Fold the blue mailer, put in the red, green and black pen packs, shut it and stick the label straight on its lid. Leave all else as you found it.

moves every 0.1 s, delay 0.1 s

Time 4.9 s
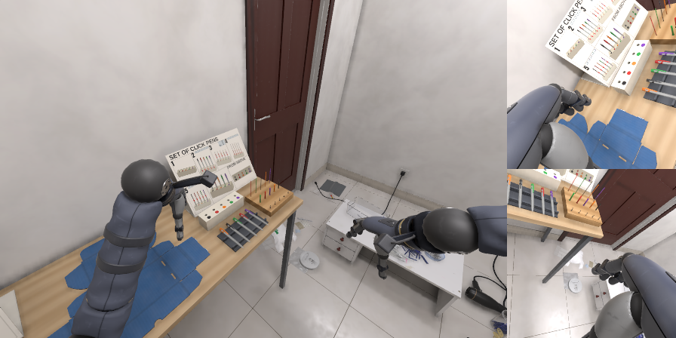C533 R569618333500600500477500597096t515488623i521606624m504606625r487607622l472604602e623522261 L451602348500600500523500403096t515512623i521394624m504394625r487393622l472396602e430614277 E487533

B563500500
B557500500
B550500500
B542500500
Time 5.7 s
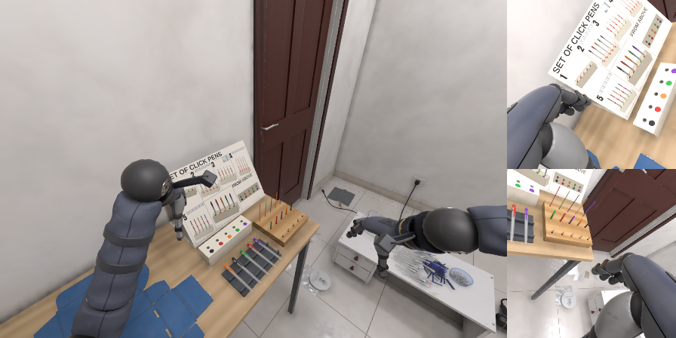C533 R569618332500600499477501597096t515488623i521606624m504606625r487607622l472604602e623522263 L451602347500600500523499403096t515512623i521394624m504394625r487393622l472396602e429614278 E487533

B499500519
R499499499 B500500534
L497502502 B500500547
R497501503 B500500558
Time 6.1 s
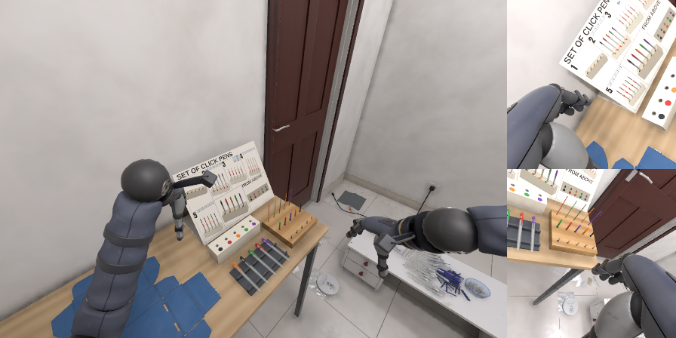C533 R569618333499600500477500597096t515488623i521606624m504606625r487607622l472604602e623522263 L451601348500600500523500403096t515512623i521394624m504394625r487393622l472396602e430614282 E487533

L498500500 B500500566
L499499497 B500500572
B500500576
R499499500 L499500499 B500500577
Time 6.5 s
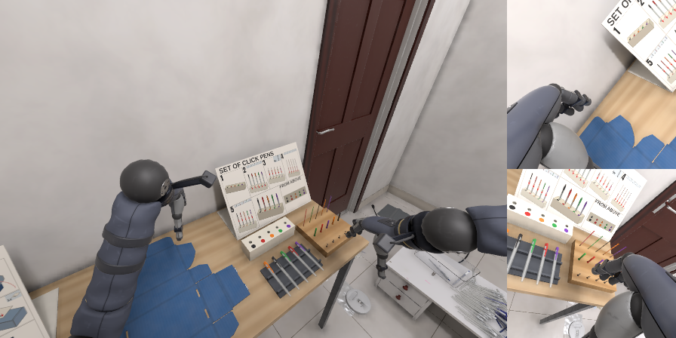C533 R569618333500600500477500597096t515488623i521606624m504606625r487607622l472604602e624522261 L451602348500600500523500403096t515512623i521394624m504394625r487393622l472396602e431614282 E487533

B500500575
B500500570
B500500563
L501499499 B500500553
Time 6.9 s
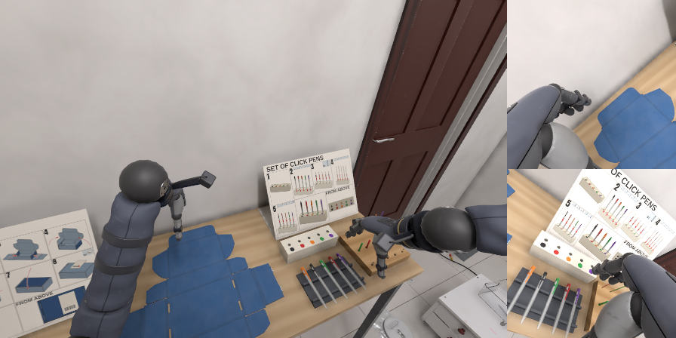C533 R569618333500600500477500597096t515488623i521606624m504606625r487607622l472604602e624522262 L451602347500600500523500403096t515512623i521394624m504394625r487393622l472396602e430615281 E487533

R502500499 B500500542
B500500529
L502500501 B500500515
R502500499
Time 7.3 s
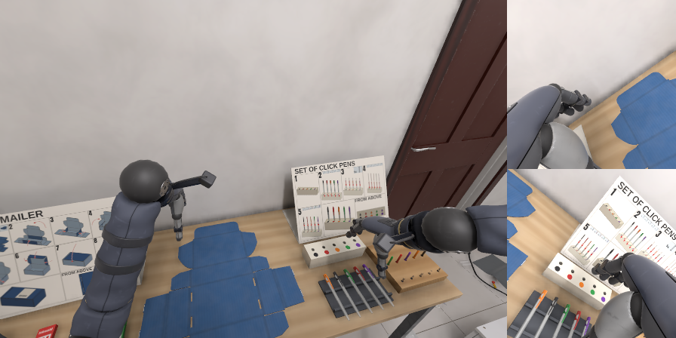C533 R569618333500600500477500597096t515488623i521606624m504606625r487607622l472604602e623522264 L451602347500600500523500403096t515512623i521394624m504394625r487393622l472396602e429615280 E487533

L502499500
hold
hold
hold
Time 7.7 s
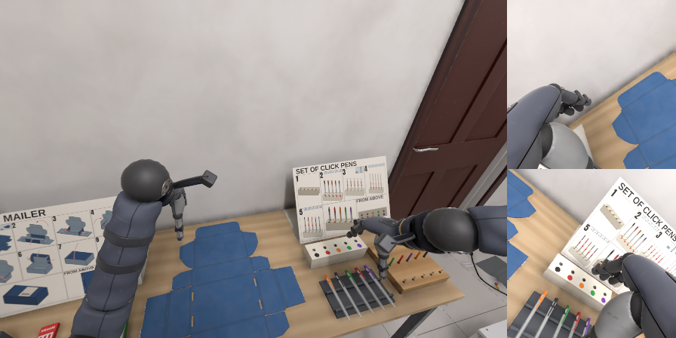C533 R569618333500600500477500597096t515488623i521606624m504606625r487607622l472604602e622522265 L451602348500600500523500403096t515512623i521394624m504394625r487393622l472396602e429614280 E487533

E502503
E513521
E530548
E546573
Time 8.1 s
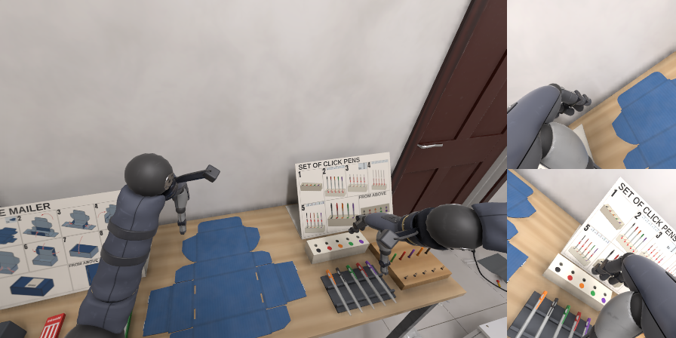C536 R572617331500600500480500598096t515488623i521606624m504606625r487607622l472604602e624521262 L454601349500600500520500402096t515512623i521394624m504394625r487393622l472396602e430613282 E488535

E550579
E539562
hold
hold
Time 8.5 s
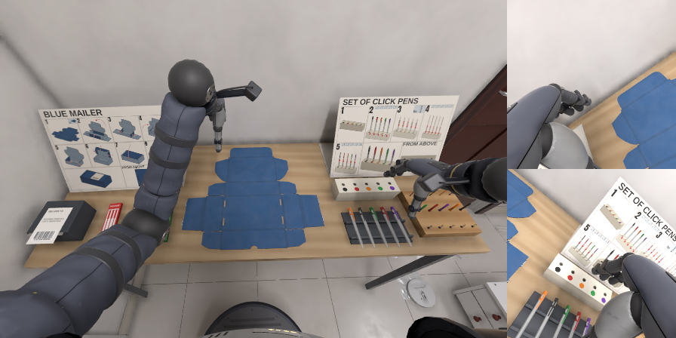C553 R590611319500600500498500600096t515488623i521606624m504606625r487607622l472604602e628515241 L477595358500600500502500400096t515512623i521394624m504394625r487393622l472396602e442607297 E499553

hold
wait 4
Lm500502500
Li498500500m500519499r500511501l500502501
Li496500500m500544485r500542494l502524507
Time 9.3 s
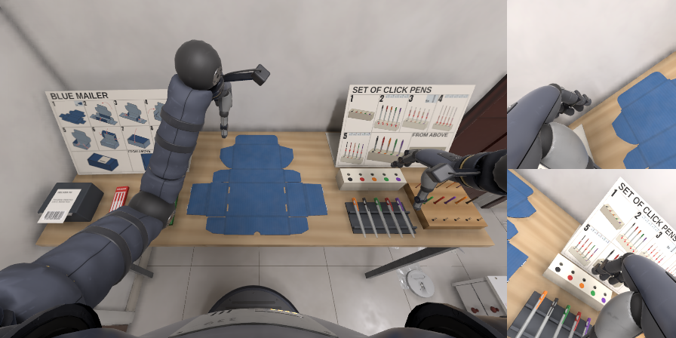C554 R591610317500600500500500600096t515488623i521606624m504606625r487607622l472604602e628514239 L480594359500600500500500400096t515512623i521394624m504394625r487393622l472396602e443607298 E500554

Li495500500m501556462r502564467l506554496
Lm502542456r503552448l507562468
Li498500500m502519468r502525456l504538454
Lm501504487l502512462
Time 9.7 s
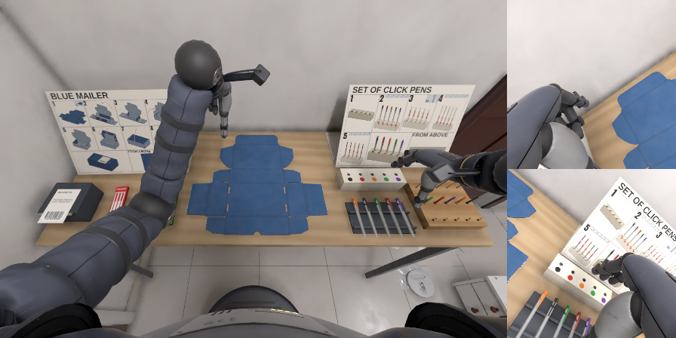C554 R591610317500600500500500600096t515488623i521606624m504606625r487607622l472604602e628514239 L480594359500600500500500400074t515512623i516395624m505452592r489457592l477449598e443607298 E500554

Lm501501494r500500495l500500484
Lm500500495r500499495l501500495
Rm500498500
Ri498500500m500481499r500489501l500498501
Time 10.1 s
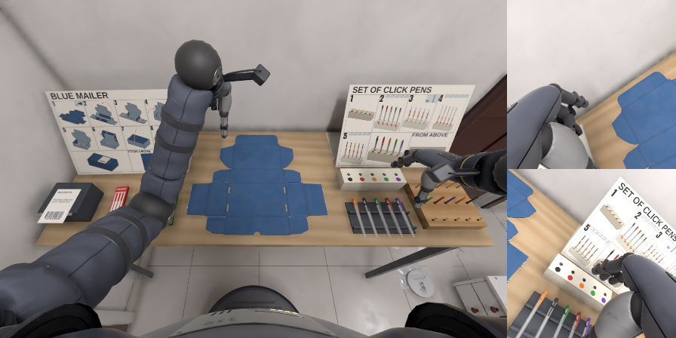C554 R591610317500600500500500600096t515488623i521606624m504606625r487607622l472604602e628514239 L480594359500600500500500400072t515512623i516395624m506457576r490461569l479462561e443607298 E500554

Ri496500500m500456485r500458494l502476507 Ll500500499
Ri495500500m502444462r502436467l506446496
Rm502458456r503448447l507438468
Ri498500500m502481468r502475456l504462454
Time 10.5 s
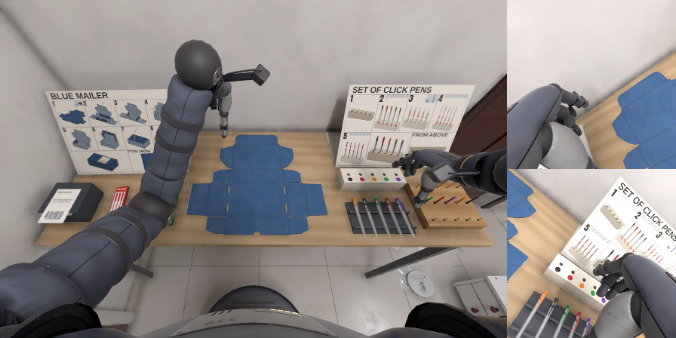C554 R591610317500600500500500600081t515488623i517606624m504562610r488564614l474578609e628514239 L480594359500600500500500400072t515512623i516395624m506457574r490460566l479461560e443607298 E500554

Rl502488462
Rm500499494l500500484
Rm500500495r500501495l501500495
L500500500500501500500
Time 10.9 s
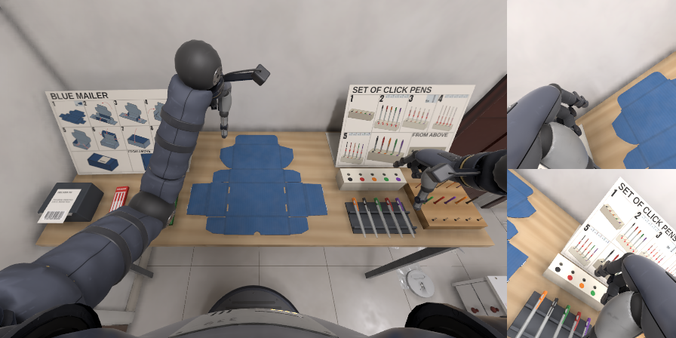C554 R591610317500600500500500600072t515488623i516605624m506543578r490539571l479539562e628514239 L480594359500600500500500400072t515512623i516395624m506457574r490460566l479461560e443607298 E500554

L501502501500504501500
Rl500500499 L503507502499509504500
L506512503499515506500e488498502
L507516505498521507500e481497502
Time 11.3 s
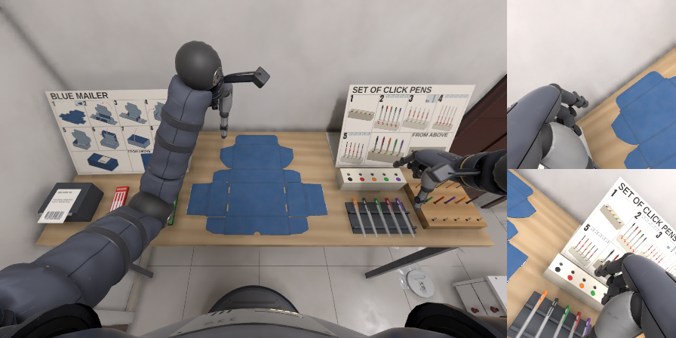C554 R591610317500600500500500600072t515488623i516605624m506543574r490540566l479539560e628514239 L480596359497600499493499400072t515512623i516395624m506457574r490460566l479461560e442607298 E500554

L507522505497526507500e478496502
L507528503497530507500e475496501
L505532501496533507500e472495500
L502535500495535505500e470493500
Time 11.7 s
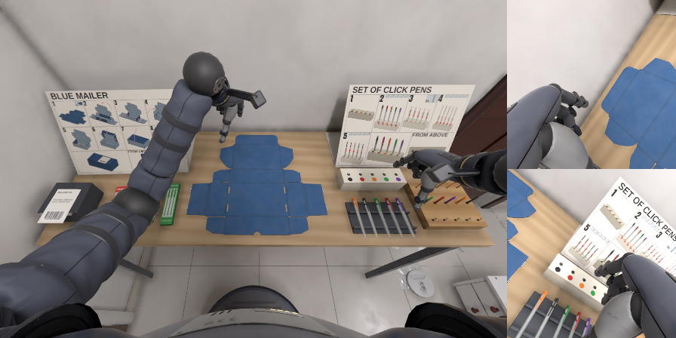C554 R591610317500600500500500600072t515488623i516605624m506543574r490540566l479539560e628514239 L483605361486599499458493409072t515512623i516394624m506457574r490460566l479461560e433605299 E500554

L499538498494535502500e467492499
L494540496494533499500e465491497
L489539496494530496500e465489495
L484537496494526493500e465488494
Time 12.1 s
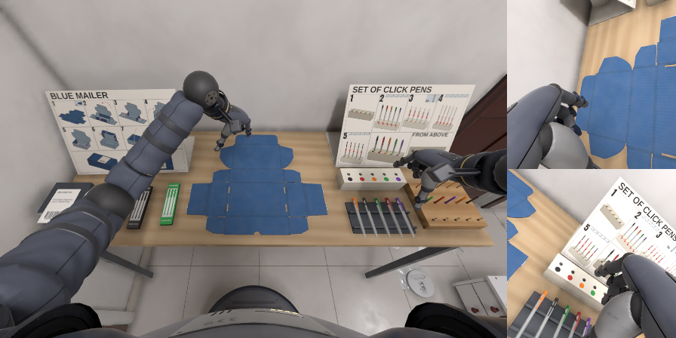C554 R591610317500600500500500600072t515488623i516605624m506543574r490540566l479539560e628514239 L483620360480598500421484441072t515512623i516394624m506457574r490460566l479461560e420602299 E500554

L480533497495521491500e466488493
L477529499497516489500e467488492
L474524501499511488500e470488491
L472520504500506489500e473488490
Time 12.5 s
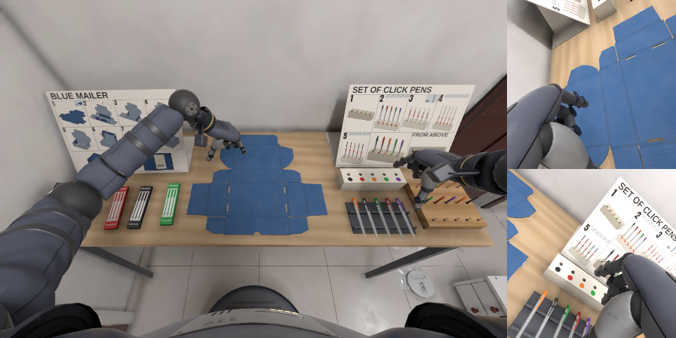C554 R591610317500600500500500600072t515488623i516605624m506543574r490540566l479539560e628514239 L476635359491600498405491471072t515512623i516394624m506457574r490460566l479461560e406596296 E500554

L472515506502503490500e476489491
L474512507503500492500e480491492
L477509507502499493500e484491493
L481506506502499495500e489493494
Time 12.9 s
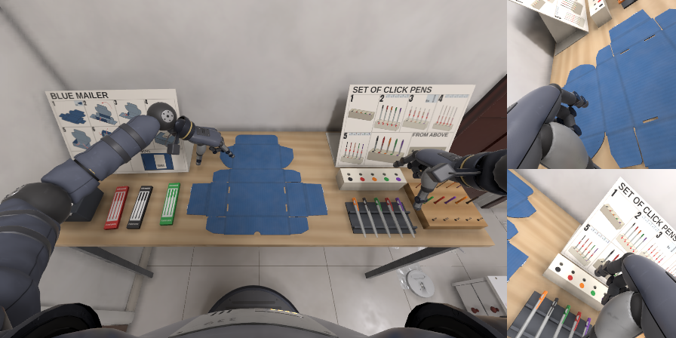C554 R592610317500600500500500600072t515488623i516605624m506543574r490540566l479539560e628514239 L465642362505600500403505476072t515512623i516394624m506457574r490460566l479461560e396592292 E500554

L487504504502498497500e492496496
L493503501
hold
hold
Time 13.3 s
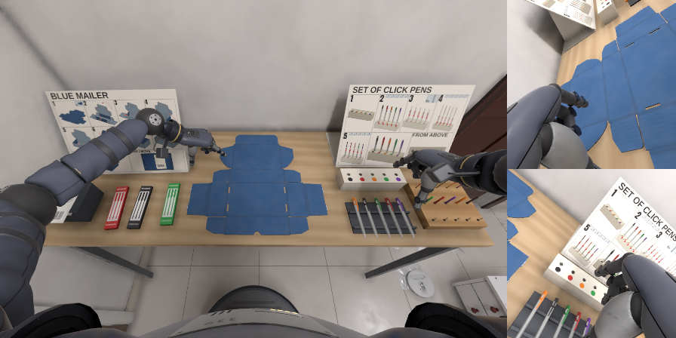C554 R591610317500600500500500600072t515488623i516605624m506543574r490540566l479539560e628514239 L459644364510599503404510475072t515512623i516394624m506457574r490460566l479461560e392590291 E500554

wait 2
R502500501
R506502504500500499500e504508498
R510504507501500499500e507515496
R513506509501500498500e509520496
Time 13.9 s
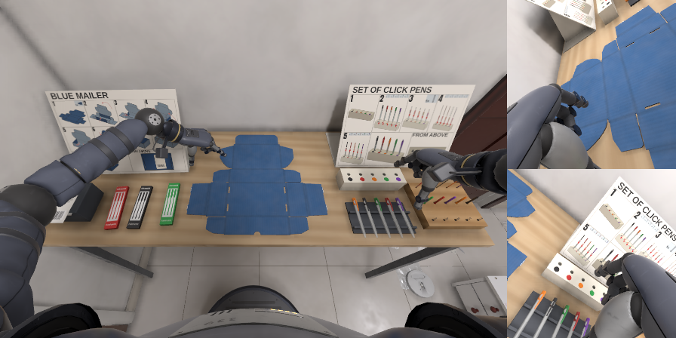C554 R593610318500600500500500600072t515488623i516605624m506543574r490540566l479539560e628515238 L459644363510599503404510474072t515512623i516394624m506457574r490460566l479461560e392590291 E500554

R517508511500499498500e511525496
R518511513500498498500e512532496
R517515515500497498500e512538498
R515520516498496499500e511543501
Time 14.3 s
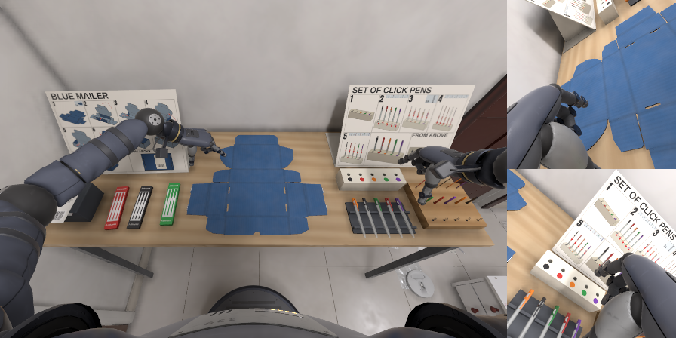C554 R599614323503600501499499600072t515488623i516605624m506543574r490540566l479539560e633526237 L459644364510599503404510474072t515512623i516394624m506457574r490460566l479461560e392590291 E500554

R512523517497494499500e509546504
R506527518497492499500e506550510
R499530519496489500500
R490531521496485502500
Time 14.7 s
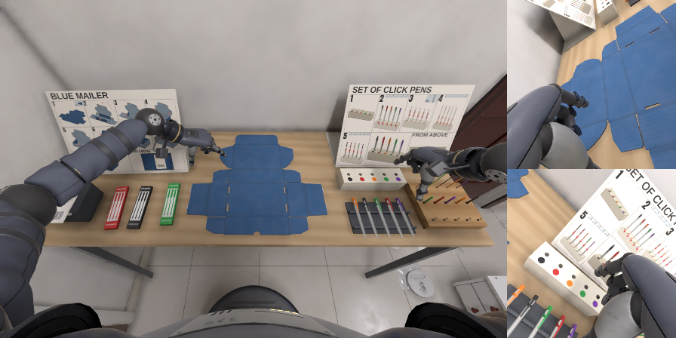C554 R604624330504600497490503599072t515488623i516605624m506543574r490540566l479539560e636546239 L459644363510599503404510474072t515512623i516394624m506457574r490460566l479461560e392590291 E500554

R481532523496482503500e494551525
R473530524497479503500e489549531
R464526526498477503500e485544535
R457523526499475504500e481539538
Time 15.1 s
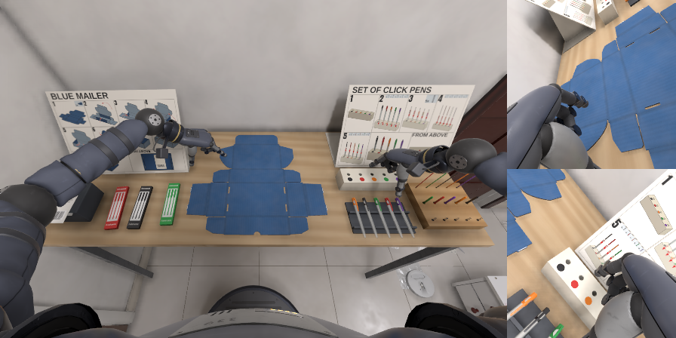C554 R597637339501600492465508593072t515488623i516605624m506543574r490540566l479539560e634568249 L459644363510599503404510474072t515512623i516394624m506457574r490460566l479461560e392590291 E500554

R452517527501474504500e478533540
R449513525503473504500e475528539
R448508523504473504500e474523538
R449503522505474505500e473517537
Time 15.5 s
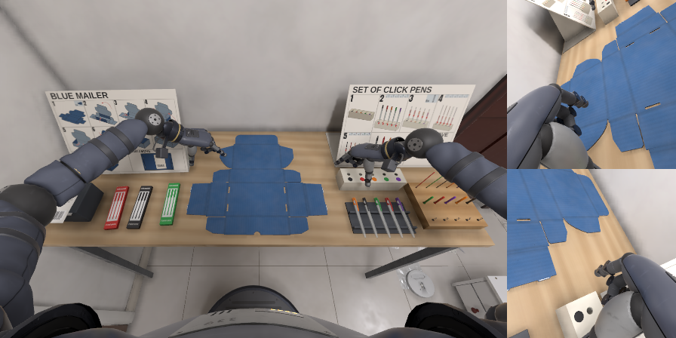C554 R577645350498600492432505573072t515488623i516605624m506543574r490540566l479539560e625582266 L459644363510599503404510474072t515512623i516394624m506457574r490460566l479461560e392590291 E500554

R451499520506476505500e474512534
R455497517506479504500e475508530
R461496513506482503500e478506525
R467495510505485503500e481503520
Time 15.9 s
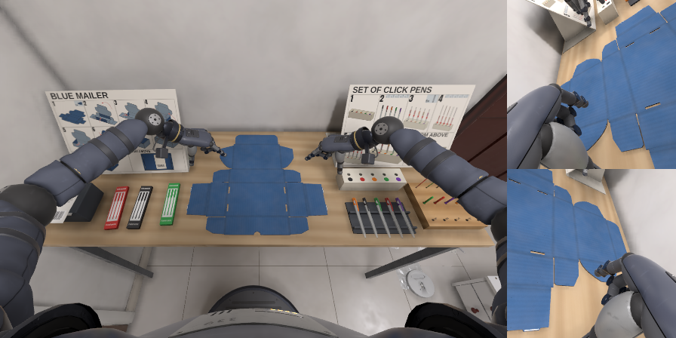C554 R556646359494600498411495545072t515488623i516605624m506543574r490540566l479539560e613588281 L459644363510599503404510474072t515512623i516394624m506457574r490460566l479461560e392590291 E500554

R475496507504488503500e485502516
R483497505503492502500e490501511
R491498502502496501500
R497498501
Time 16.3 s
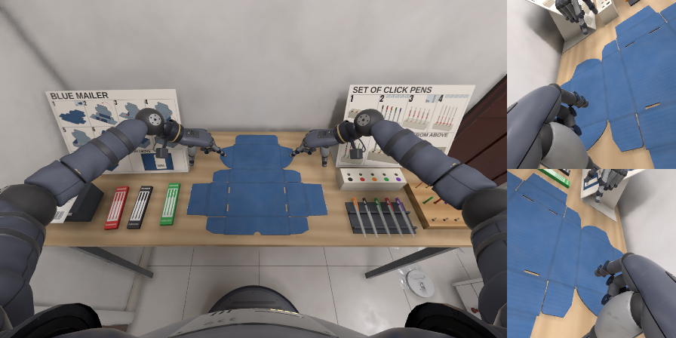C554 R544644363490599502404490527072t515488623i516605624m506543574r490540566l479539560e607589288 L459644363510599503404510474072t515512623i516394624m506457574r490460566l479461560e392590291 E500554

hold
R500500500500500500500
R500500500
R499503500t500505501i500495501 L501503500t500495501i500505501
R497512500t500512501i500489501 L504512500t500488501i500511501
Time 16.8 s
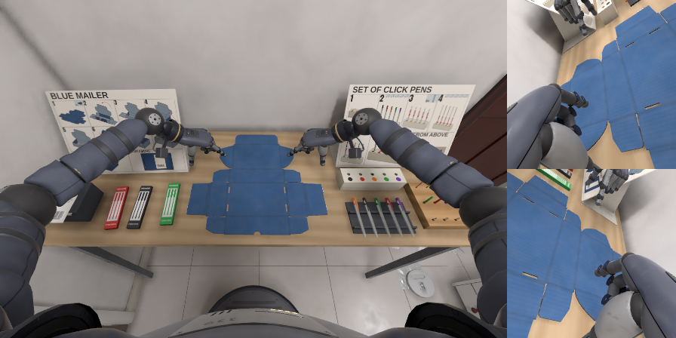C554 R543644363490599503404489526072t515488623i516605624m506543574r490540566l479539560e606589288 L459644363510599503404510474072t515512623i516394624m506457574r490460566l479461560e392590291 E500554

R494520500i500488501 L506520500i500512501
R493523500t500511499i499487494 L507523500t500489499i499514494
R494522500t500510493i500487487 L506522500t500490493i500514487
R494521500t500513486i501487483 L506521499t500487486i501513483
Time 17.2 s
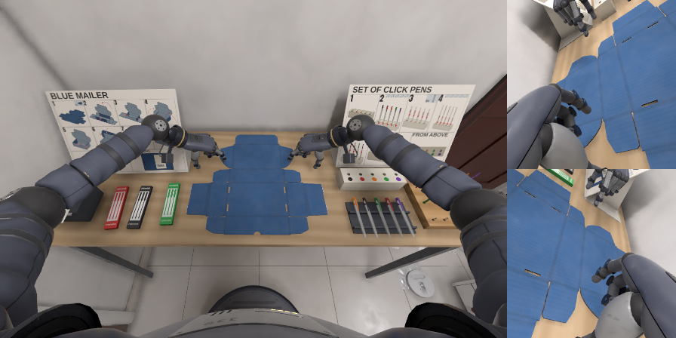C554 R541651363490599503404489526052t515500624i515591624m506543574r490540566l479539560e604592289 L461651364510599503404510474052t515500624i515409624m506457574r490460566l479461560e395593291 E500554

R494520499t501512484i500496492 L506520500t500488484i500503492
R494521499t500505491i500497495 L507521500t500495491i500502495
R494518500t499501497i499499499 L506519500t500499497i500500499
R497511500t499503500i500495498m500500499r500501499l500500499 L503510500t500497500i501505498m500500499r500500499l500500499
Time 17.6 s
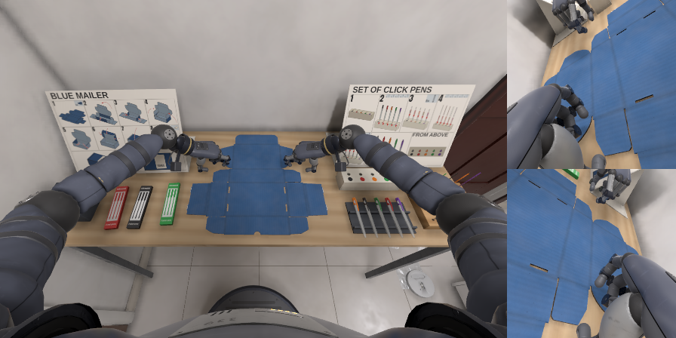C554 R539660363490599503404489526032t516515609i516580610m506543574r490540566l479539560e600596289 L464660364510599503404510474032t516485609i515420610m506457574r490460566l479461560e399597291 E500554

Rt500501499i500501500m500500501r500501500l501500500 Lt500499499i500501500m500500501l501500500
Rt500505499i500497499m500500499r500500499l500500499 Lt500495499i500503500m500500499r500500499l500500499
Rt501508497i501493497m500500497r500500497l501500497 Lt501500498i500499499
Rt501509497i501492497 Li500499499m500499500r500500501l500500501
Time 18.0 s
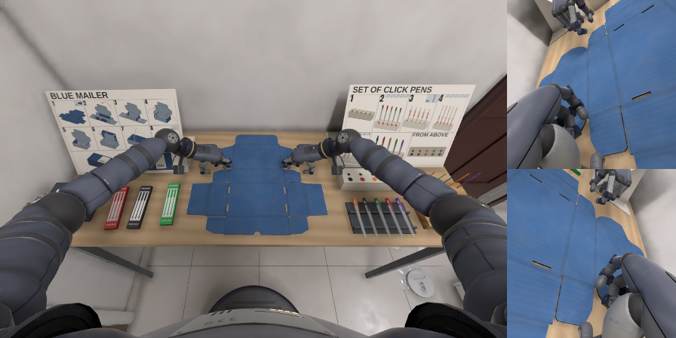C554 R538662363490599503404489526029t515516608i516577609m506543574r490540566l479539559e598598289 L464662364510599503404510474029t516484608i516423609m506457574r490460566l479461559e401598291 E500554

Rt501497499i500503500m500500501r500500501l500500501 Lt500502499m500500501r500500501
R500507499m500500503r500500502l500500502 L500507499
R500516498t500493501 L500517498
R500518498r500500501l500500501 L501519498
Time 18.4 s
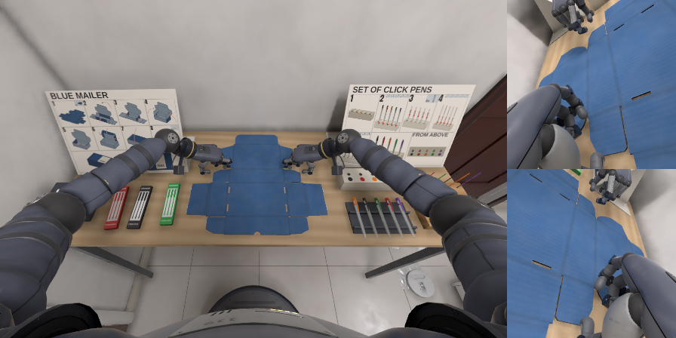C554 R538663363490599503404489526026t516519607i516575607m506543573r490540565l479539558e598598289 L464663363510599503404510474030t516484607i516423608m506456574r490460566l479461560e401599291 E500554

R500513499 L500513499
R500507500 L500507500
R500503500 L500503500500501500500
hold
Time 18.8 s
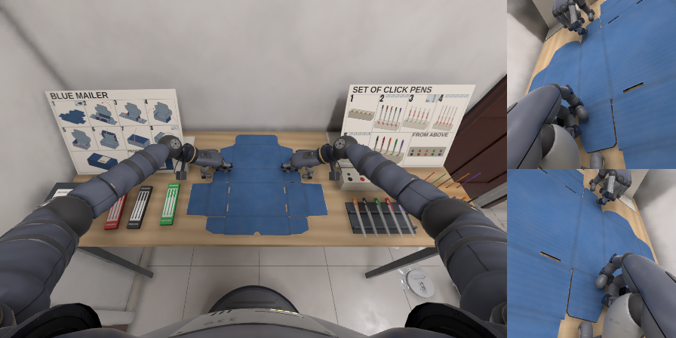C554 R538669363490599503404489526029t516516607i516577607m506543574r490540566l478539559e596600289 L464669363510599503404511474030t516484607i516422608m506456574r490460566l479461560e403601291 E500554

L500503500
hold
R498502501 L503503500
R494501502 L507502501
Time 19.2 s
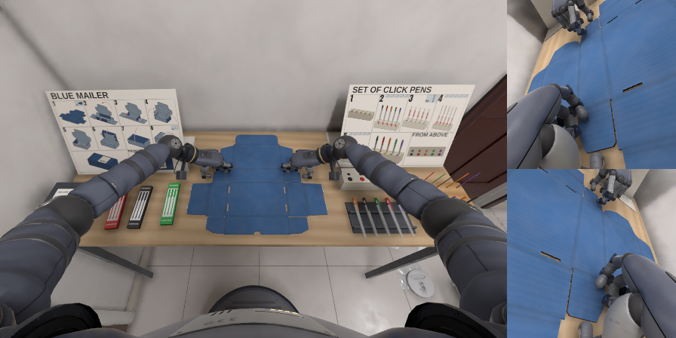C554 R538669363490599503404490526029t516516607i516577607m506543574r490540566l478539559e596600289 L464669363510599503404510475030t516484607i516422608m506456574r490460566l479461560e403601291 E500554

R491501502 L509502502
R492501501 L508501501
R492498500t499501500e500497503 L508499500t500499500e501497502
R493494500 L507495500
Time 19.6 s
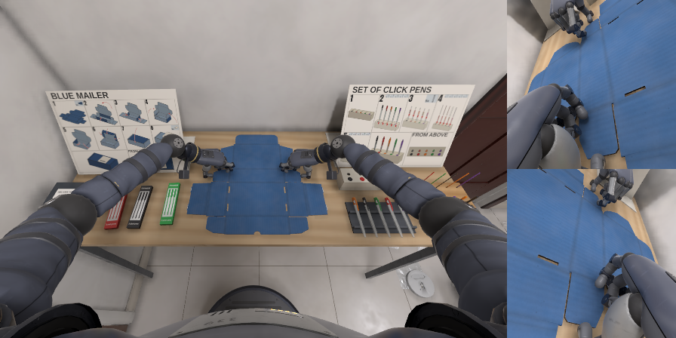C554 R536669363491600503404490526031t516514607i516577607m506543574r490540566l478539559e595601290 L466669364509600503404510475032t516486607i516422608m506456574r490460566l479461560e405601292 E500554

R493489500t500503499 L507490500t501496499
R492485500t501504498 L508485500
R489482499t501505497 L511482499t502494497
R485481499 L515481499
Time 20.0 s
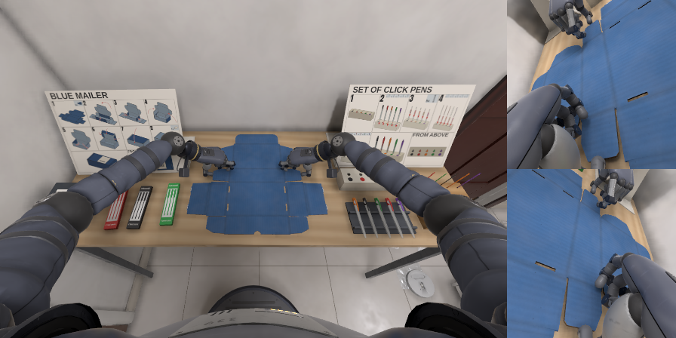C555 R536665363491600503404490526033t514513609i516577607m506543574r490540566l478539559e596598290 L467665364509600503404510475033t515487609i516422608m506456574r490460566l479461560e403599292 E500554

R481483500t502506497 L519483499t502493497
R478487500t503506497 L522486499t502493497
R493499500499502501500 L507499500499498499500t502494497
R516515501499505501500 L484515501499495499500
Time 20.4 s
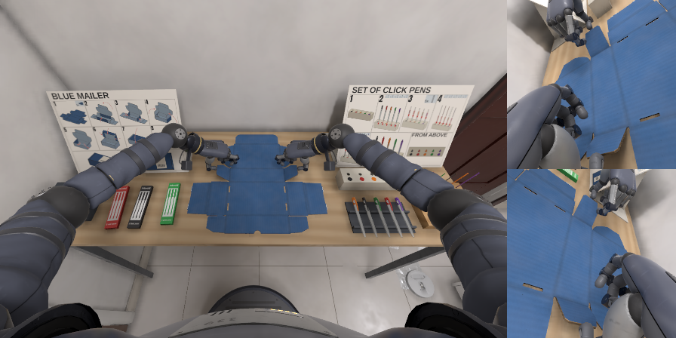C554 R531657364491599503404490526029t515516607i516577607m506543574r490540566l478539559e597596293 L472657365510599503404510475029t515483606i516422608m506456574r490460566l479461560e403597295 E500554

R525529501499506501500 L475529501500494499500t502500499
R516534500500504501500 L483535501500496500500t501502500
R506525500t501499500 L494526500500498500500
Rt501498500 L499512499t500503501
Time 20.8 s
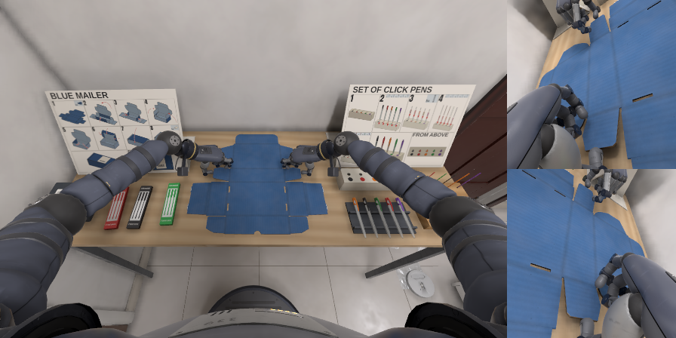C554 R538666363490599503406490532026t517520605i516577607m506543574r490540566l478539559e598599288 L465666364510599503405510469026t517480605i516422608m506456574r490460566l479461560e401600290 E500554

R500502500t500497500 Lt499503501
Rt500497500 Lt499503501
Rt499498501
hold
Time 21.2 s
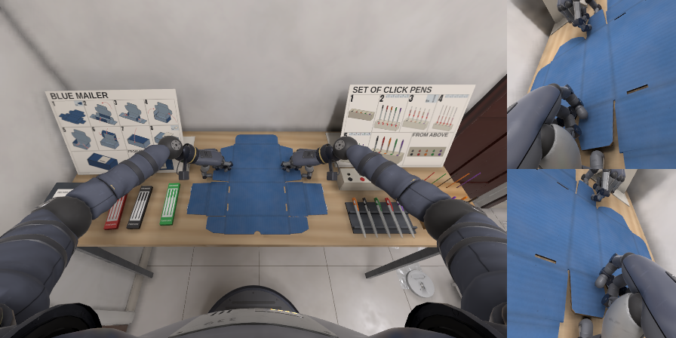C554 R538669363490599503406489533028t517518606i516578607m506543574r490540566l478539559e597600288 L465669364510599503406510469029t517483607i516422608m506456574r490460566l479461560e402601290 E500554

R498500501500501500500 L502500501500499500500
R492500502500503500500 L508500502500497500500
R487500503500504500500 L513500502500496500500e504498504
R488498502499504500500 L513499502499496499500
